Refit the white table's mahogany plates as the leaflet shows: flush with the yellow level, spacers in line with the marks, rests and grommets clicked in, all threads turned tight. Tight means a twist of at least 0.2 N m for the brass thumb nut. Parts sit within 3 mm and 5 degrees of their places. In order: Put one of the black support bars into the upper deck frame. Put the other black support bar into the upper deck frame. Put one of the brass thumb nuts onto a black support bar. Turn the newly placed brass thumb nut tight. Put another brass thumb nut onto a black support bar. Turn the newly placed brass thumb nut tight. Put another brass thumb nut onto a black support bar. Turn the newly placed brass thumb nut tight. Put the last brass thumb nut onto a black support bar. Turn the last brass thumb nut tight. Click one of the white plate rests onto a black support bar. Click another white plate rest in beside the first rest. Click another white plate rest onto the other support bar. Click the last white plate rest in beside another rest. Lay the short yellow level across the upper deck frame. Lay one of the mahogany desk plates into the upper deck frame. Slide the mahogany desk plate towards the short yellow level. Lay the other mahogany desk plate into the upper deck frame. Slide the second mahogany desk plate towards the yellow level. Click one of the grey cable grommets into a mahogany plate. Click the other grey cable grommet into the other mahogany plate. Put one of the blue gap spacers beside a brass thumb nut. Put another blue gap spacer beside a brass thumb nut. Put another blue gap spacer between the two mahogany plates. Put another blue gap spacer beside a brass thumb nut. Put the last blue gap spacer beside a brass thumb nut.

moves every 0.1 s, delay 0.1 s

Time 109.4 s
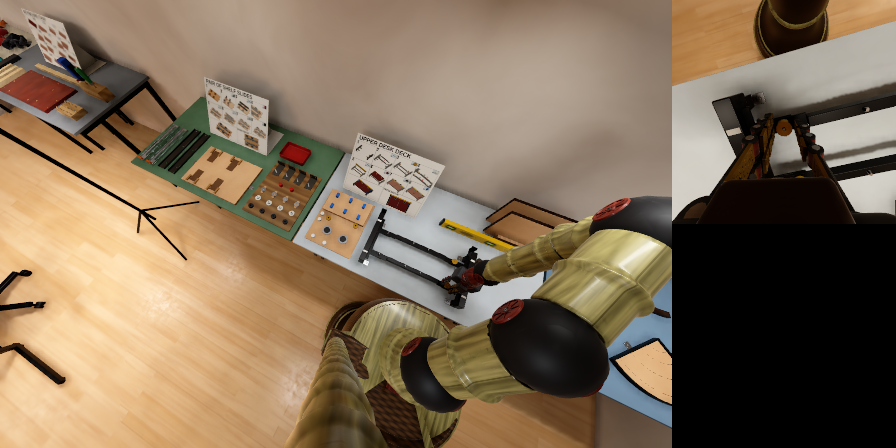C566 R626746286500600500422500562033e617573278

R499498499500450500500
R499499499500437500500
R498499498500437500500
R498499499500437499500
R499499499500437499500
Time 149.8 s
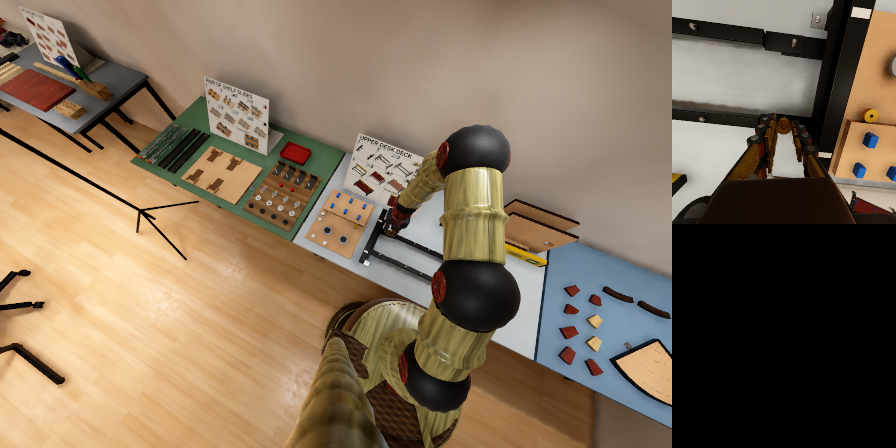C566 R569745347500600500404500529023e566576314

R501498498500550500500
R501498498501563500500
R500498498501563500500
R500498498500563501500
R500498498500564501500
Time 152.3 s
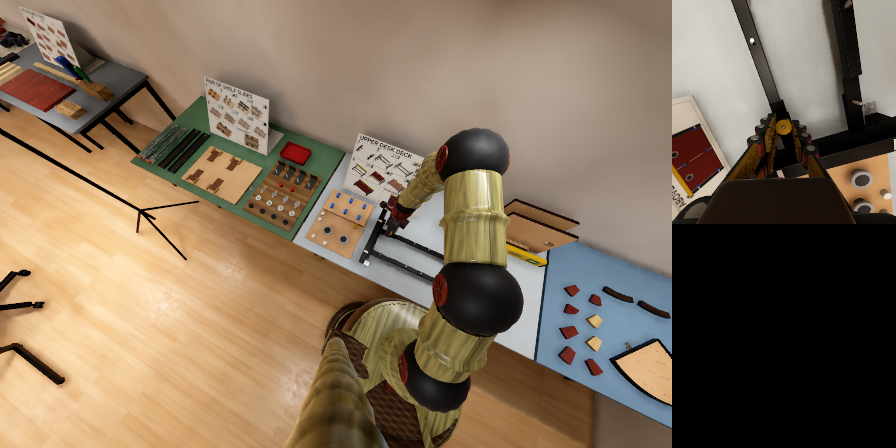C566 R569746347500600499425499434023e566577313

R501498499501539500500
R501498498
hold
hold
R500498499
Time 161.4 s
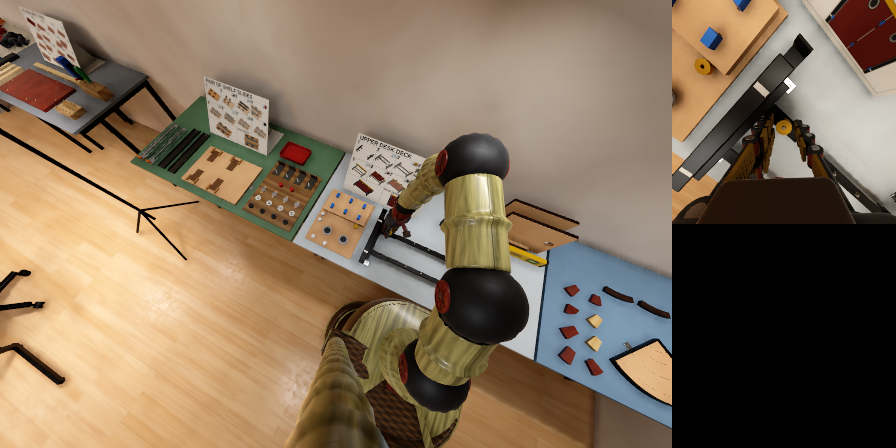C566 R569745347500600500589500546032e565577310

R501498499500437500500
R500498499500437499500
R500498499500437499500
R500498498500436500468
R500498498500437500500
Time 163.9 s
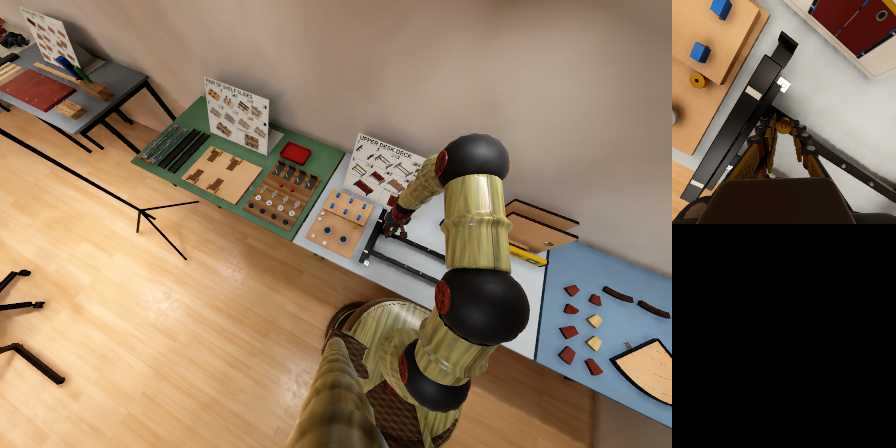C566 R569746347500600500600500508023e565578311

R501498500501562501500
R501498500501562501500
R501498500501563501500
R501498500501564500500
R501498499500565500500
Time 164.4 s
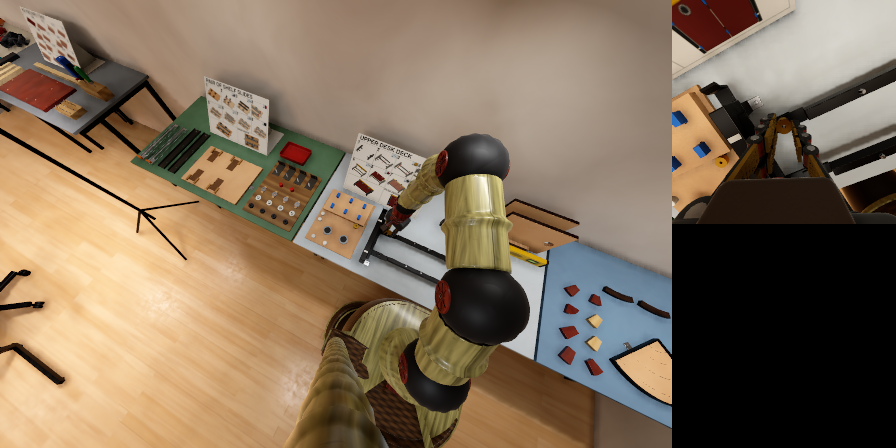C566 R569746347500600500555500416024e565578311

R500498500501564500500
R501498500501564501500
R502498499501563501500
R501498499501560501500
R501498500500539499500
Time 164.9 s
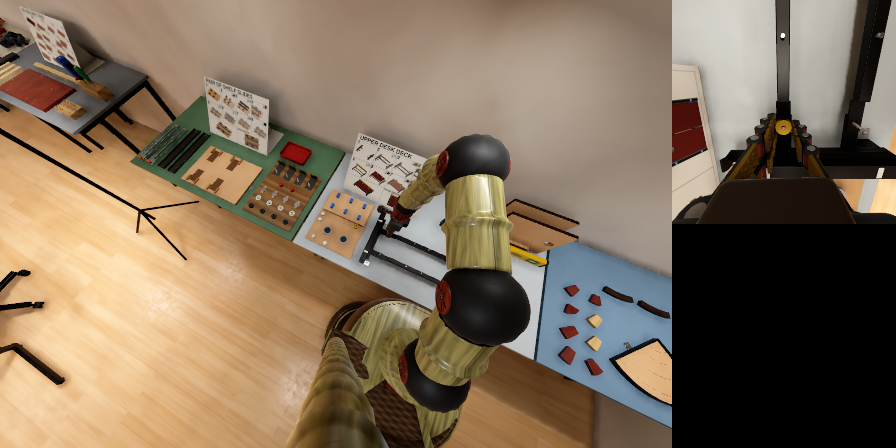C566 R569746347499600500450500414024e566578310

R501498499500517499500
hold
hold
R501498498501515500500
R501498498501527500500
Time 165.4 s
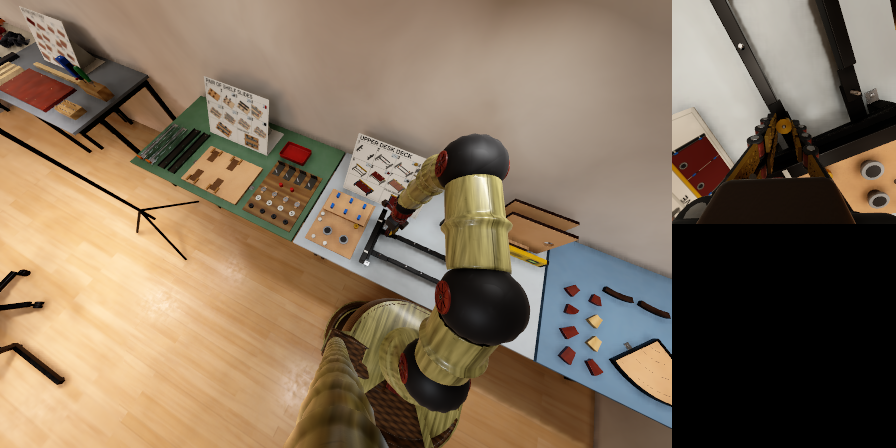C566 R569746347500600500424500435023e565578310

R502498498500524500500
R501498499
hold
hold
R501498500501501500510
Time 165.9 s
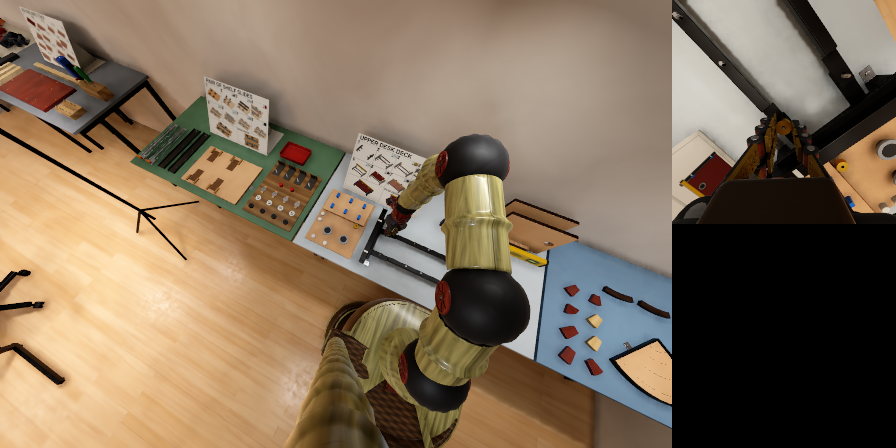C566 R569746347500600500410500457023e565578310

R501498500501501500509
hold
R501498500500500500500
hold
R500498498
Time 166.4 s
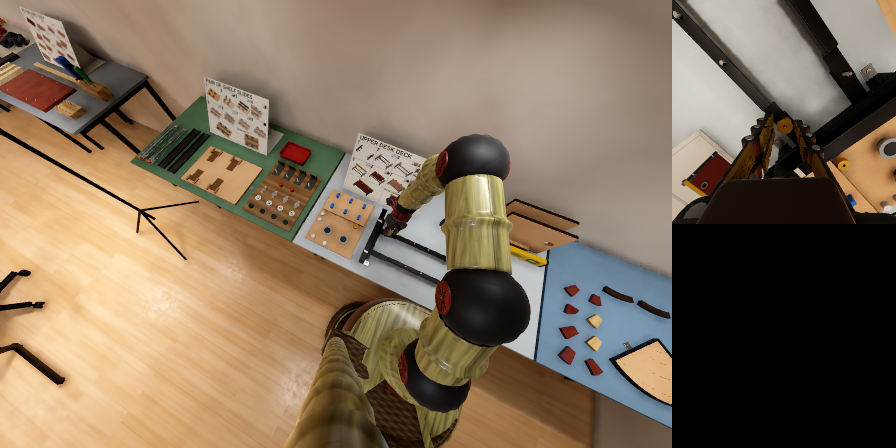C566 R569745347500600500409500458032e565578310

hold
hold
hold
hold
R500490499500498500500
R500481498500496500500
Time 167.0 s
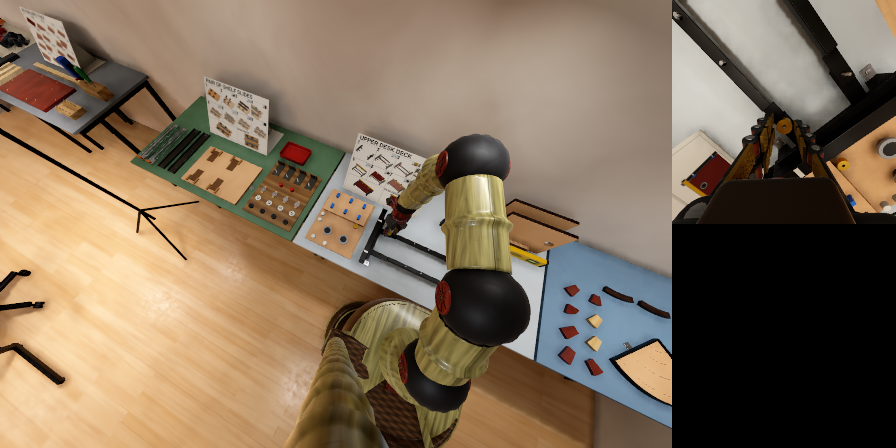C566 R569745347500600500409500458032e565578310

R500474499500487500500
R499475498500477500503
R493478502500468500500
R485482504500462500500
R475488508500455500500
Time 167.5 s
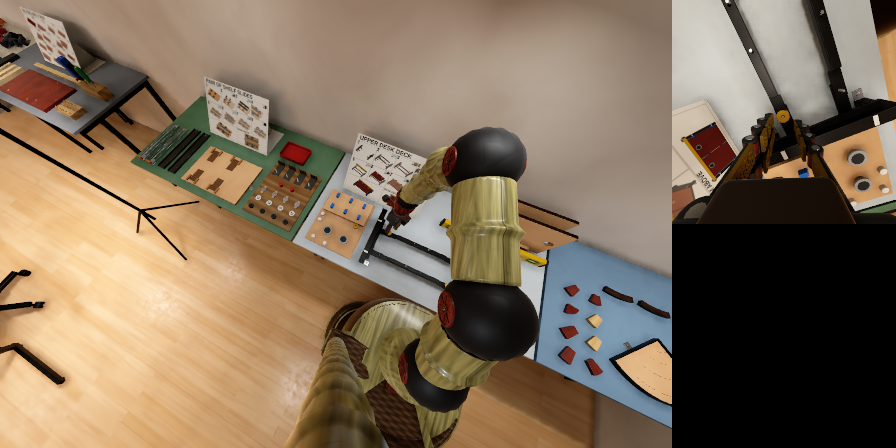C566 R567734348500600500430500428034e564569305

R468493510500450499500
R463497511500448499500
R461498511500447500500
R461498512500447500500
R462499512499447500500
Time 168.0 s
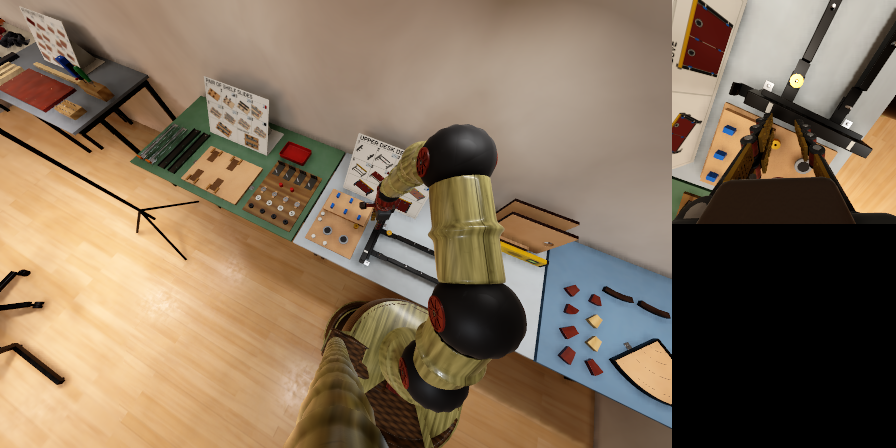C566 R550732354501600501513500401035e553568305

R464501512500448500500
R468503511500450501500
R476510506500454501500
R484515504500460501500
R493519501500467500500
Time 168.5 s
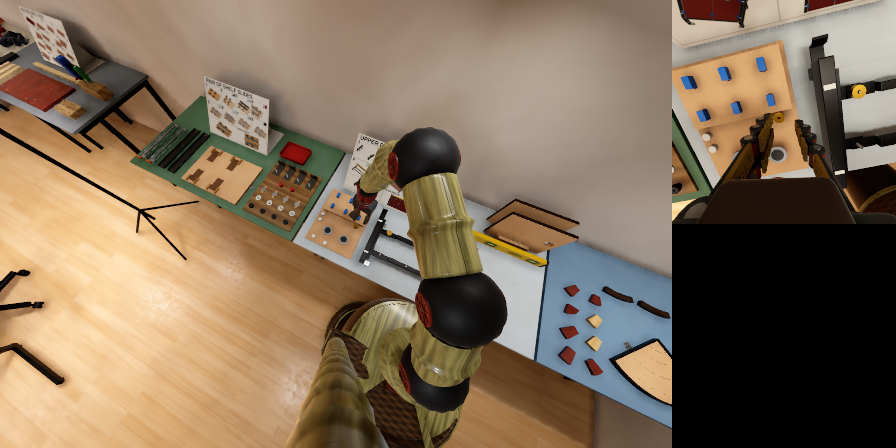C566 R534735359501600500584499446035e543573308

R498519500500473500500
R500516499501480501500
R501511498501486501500
R501504498
R500499499500498500500
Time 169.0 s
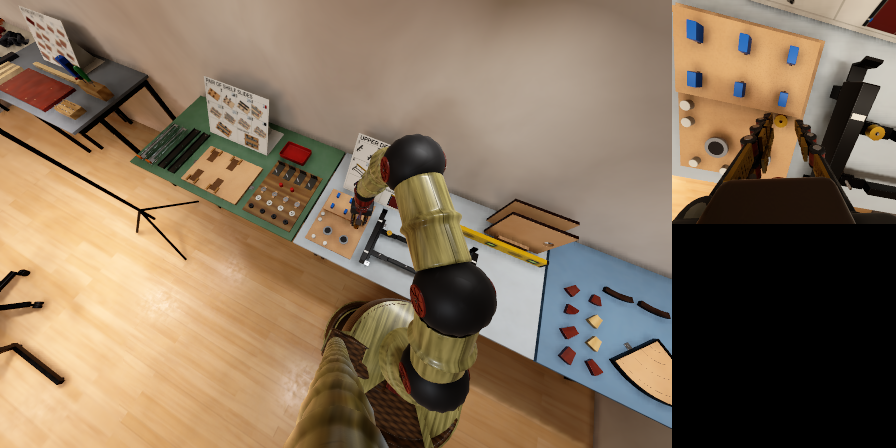C566 R533744359500600500598500482035e541580312

hold
hold
hold
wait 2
R498505496
R496512493
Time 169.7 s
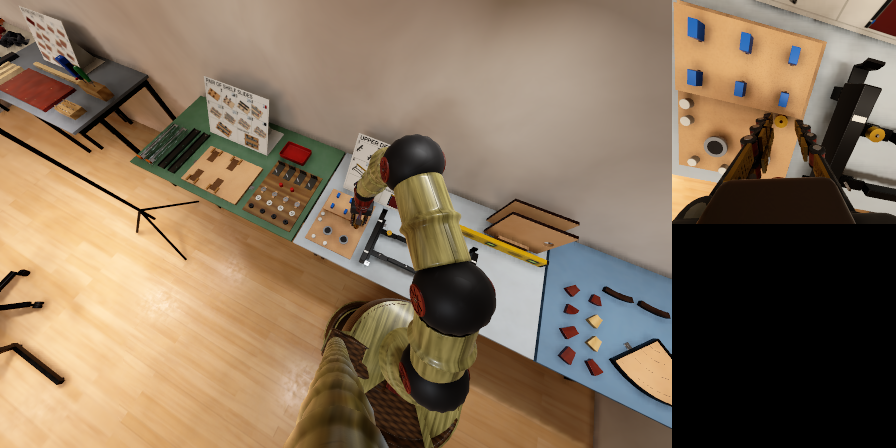C566 R533744360500600500598500483035e541581313

R495517492
R496517495
R498516497
R500513497
R501506498
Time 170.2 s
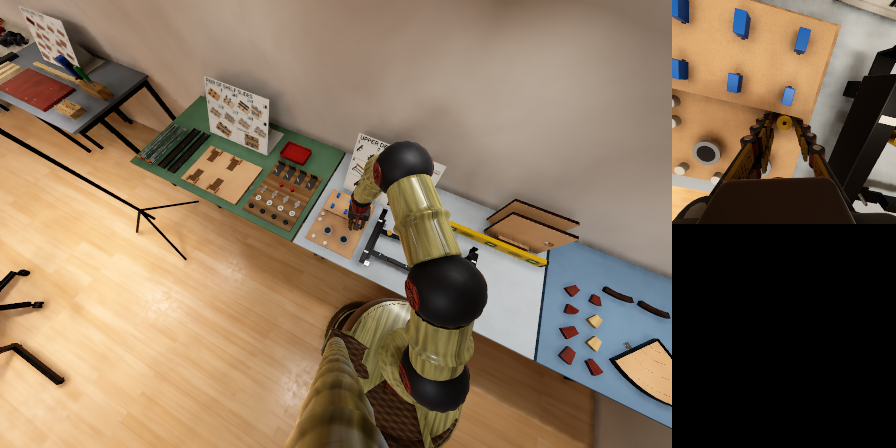C566 R531753357500600500598500483035e539587315

hold
hold
R500498498501500500465
hold
R500499499
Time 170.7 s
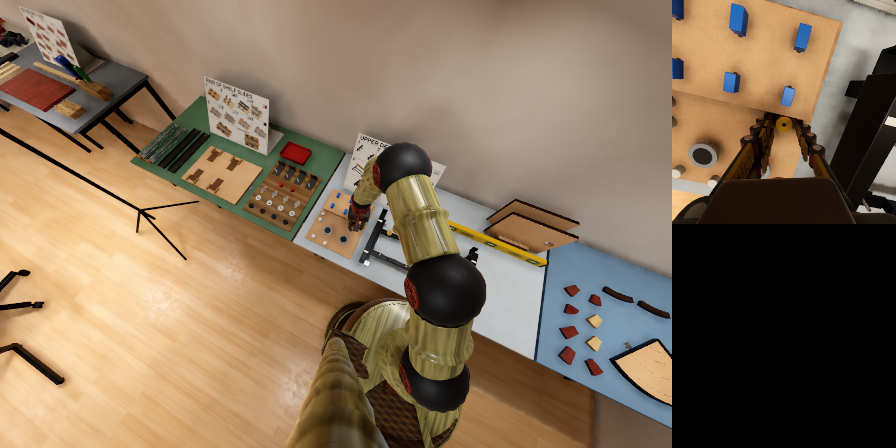C566 R531755357500600500598500483035e539588316

hold
hold
hold
hold
hold
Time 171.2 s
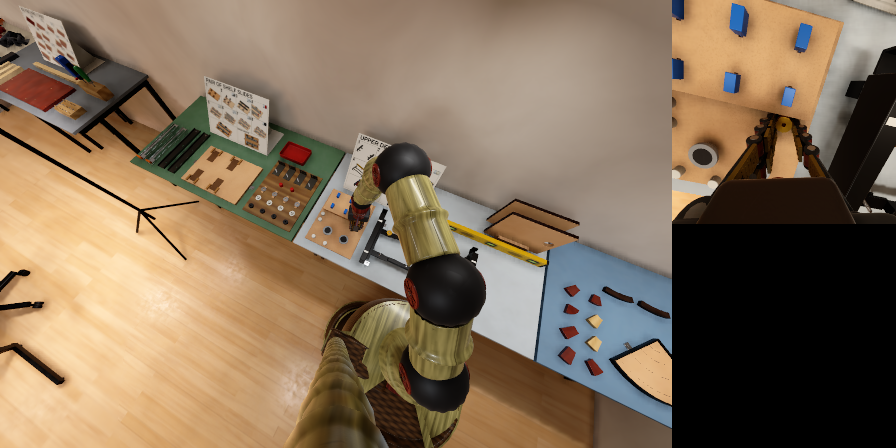C566 R531755357500600500598500483024e539589316

hold
hold
R501490499500499500500
R500482499500496500500
R500477499500488500500
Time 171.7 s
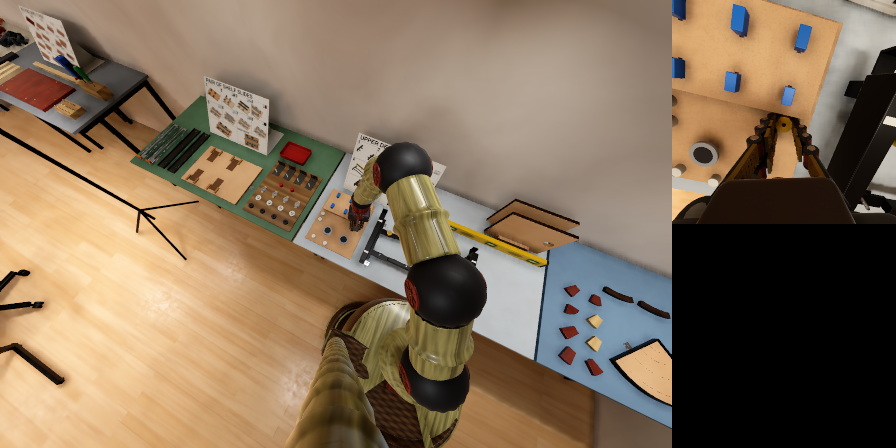C566 R531753357500600501599500484024e539588315

R500477498500480500500
R501475498500471500500
R501472499500465500500
R503471496499458499500
R505472492500454499500
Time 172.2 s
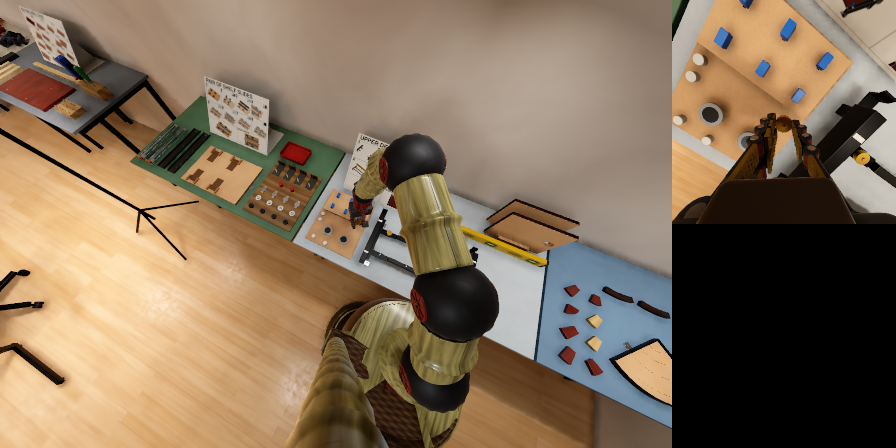C566 R531741357500600501596500529024e540578311

R510476485500451499500
R515482480500450500500
R519490474499449499500
R522495469500449499500
R524498466500449499500
